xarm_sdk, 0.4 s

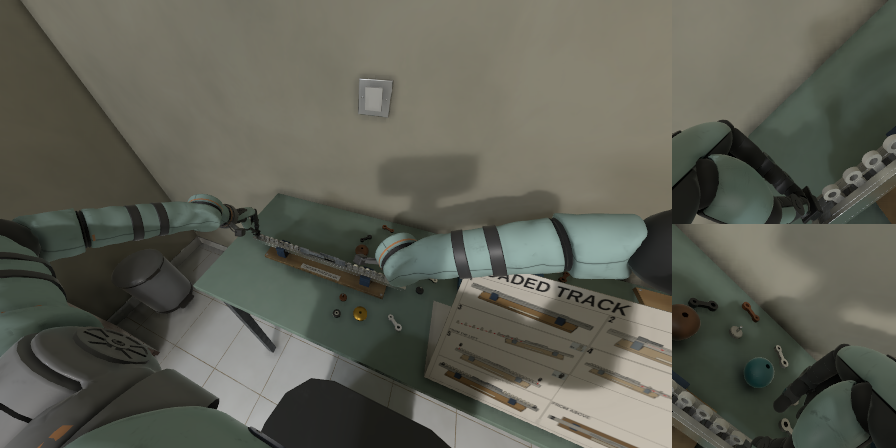R 459 29 117, 0 0 -100, 99 -12 0, 14, tips 13 20 104, 13 58 105, 5 37 62. L 460 480 87, 6 -1 -100, -99 -10 -6, 0, tips 13 -33 104, 14 -44 106, 6 -38 53. Base. Head 23 41. Camera 124 35 612, 62 29 -73, 39 -92 -4
right.set_servo_cartesian([459.0, 28.8, 116.7, 179.9, -0.1, 83.4])
right.set_gripper_position(152)
right.move_thumb(13.1, 20.4, 104.1)
right.move_index(12.8, 58.0, 105.3)
right.move_middle(4.8, 36.8, 62.5)
left.set_servo_cartesian([459.6, 479.8, 87.1, -176.4, -1.1, -84.2])
left.set_gripper_position(0)
left.move_thumb(13.2, -33.2, 104.3)
left.move_index(13.8, -44.1, 105.5)
left.move_middle(5.7, -37.8, 52.9)
base.move(0.0, 0.0, 0.0)
head.move(22.9, 41.0)

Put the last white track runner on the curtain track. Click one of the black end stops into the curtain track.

right.set_servo_cartesian([459.1, 28.6, 116.6, 179.9, -0.2, 83.4])
right.set_gripper_position(145)
right.move_thumb(13.0, 20.6, 104.1)
right.move_index(13.0, 58.4, 105.0)
right.move_middle(4.7, 37.0, 62.6)
left.set_servo_cartesian([459.4, 479.4, 82.5, -176.6, -2.2, -86.1])
left.move_thumb(13.2, -40.2, 101.3)
left.move_index(15.0, -37.1, 102.7)
left.move_middle(5.7, -37.3, 53.6)
base.move(0.0, 0.1, 0.0)
